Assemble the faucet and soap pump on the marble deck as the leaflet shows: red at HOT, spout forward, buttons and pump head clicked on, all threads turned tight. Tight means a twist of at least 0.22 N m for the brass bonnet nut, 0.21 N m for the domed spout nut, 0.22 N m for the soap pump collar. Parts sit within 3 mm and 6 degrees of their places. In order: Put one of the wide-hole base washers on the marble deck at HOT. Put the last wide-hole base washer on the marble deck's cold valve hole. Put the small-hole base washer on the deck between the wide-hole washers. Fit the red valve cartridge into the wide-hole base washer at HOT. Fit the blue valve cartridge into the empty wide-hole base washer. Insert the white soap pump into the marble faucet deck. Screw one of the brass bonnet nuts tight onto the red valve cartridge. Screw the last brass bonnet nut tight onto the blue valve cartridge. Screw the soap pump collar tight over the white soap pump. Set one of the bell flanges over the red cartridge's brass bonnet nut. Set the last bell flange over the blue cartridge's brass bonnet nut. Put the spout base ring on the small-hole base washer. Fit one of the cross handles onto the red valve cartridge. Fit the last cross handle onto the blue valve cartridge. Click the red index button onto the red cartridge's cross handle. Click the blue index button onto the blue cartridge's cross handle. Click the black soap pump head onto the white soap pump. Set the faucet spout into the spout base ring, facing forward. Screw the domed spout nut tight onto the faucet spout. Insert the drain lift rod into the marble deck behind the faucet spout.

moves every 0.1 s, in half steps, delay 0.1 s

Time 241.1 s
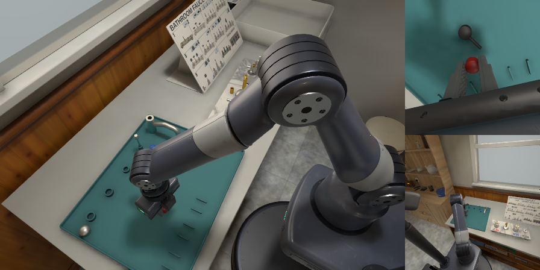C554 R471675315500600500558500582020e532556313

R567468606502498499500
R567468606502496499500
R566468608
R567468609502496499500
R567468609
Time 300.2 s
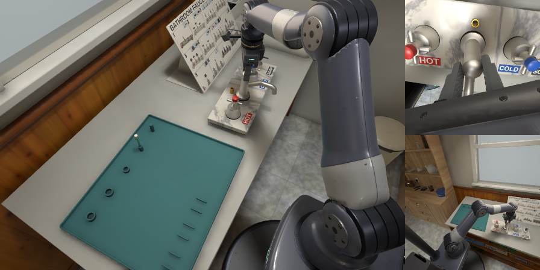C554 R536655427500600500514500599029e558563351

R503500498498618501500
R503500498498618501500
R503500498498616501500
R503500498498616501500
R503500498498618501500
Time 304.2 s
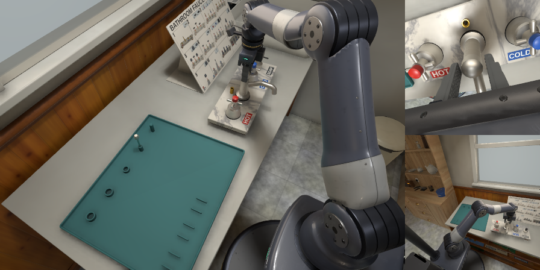C554 R537655427500600500530500595038e558563351

R499498498500384500500
R501500497500384500500
R502498499500382500500
R502498499503384501500
R502498499503384501500
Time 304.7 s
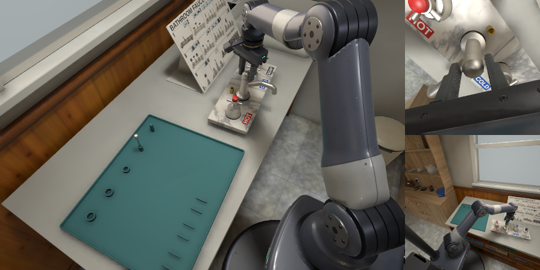C554 R537655427500600500428501569038e558563351

R501498497500390500462
R501500497500432500500
R500500500500476500500
hold
hold
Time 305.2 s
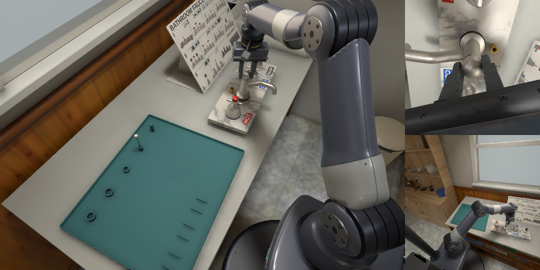C554 R537655427500600500400500502029e558563351

hold
R503498498500550500500
R503498498500600500500
R503498498500618500500
R503498498500618500500
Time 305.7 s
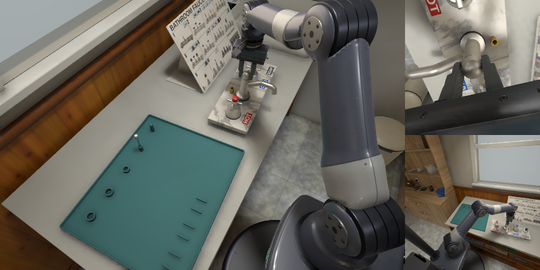C554 R537655427500600500412500547029e558563351

R503498498500620500500
R504498500498620501500
R504498500498620501500
R504498500500620500500
R504498500499620498500
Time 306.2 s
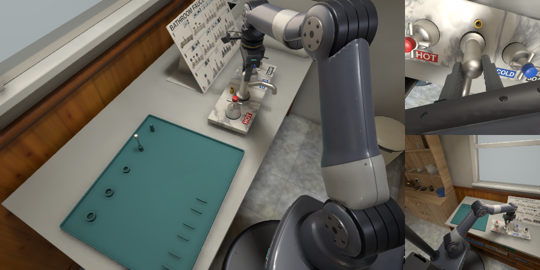C554 R537655427500600500502500600029e558563351

R504498500498620501500
R504498500498620501500
R504498500498620501500
R503498498498620501500
R503498498498618501500
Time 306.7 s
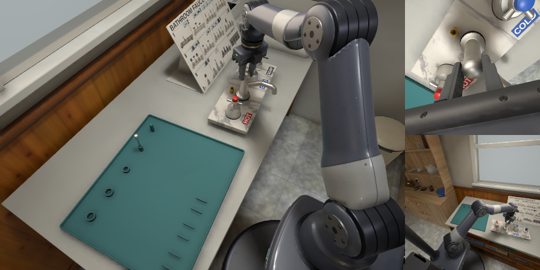C554 R537655427500600501591500542029e558563351

R503498498498620501500
R503498498498620501500
R503498498498620501500
R503498498498620501500
R503498498498620501500
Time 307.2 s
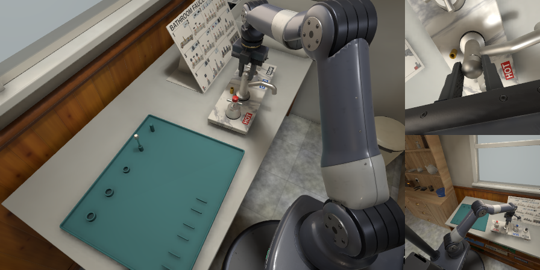C554 R537655427501600500578500438029e557563351

R503498498500620500500
R503498498500620500500
R503498498500620500500
R503498498500620500500
R503498498500620500500
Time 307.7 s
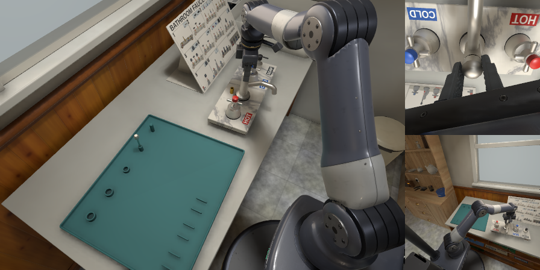C554 R537655427500600500479500402029e558563351

R503498498498620501500
R503498498498612501510
R503498498500572500509
hold
hold
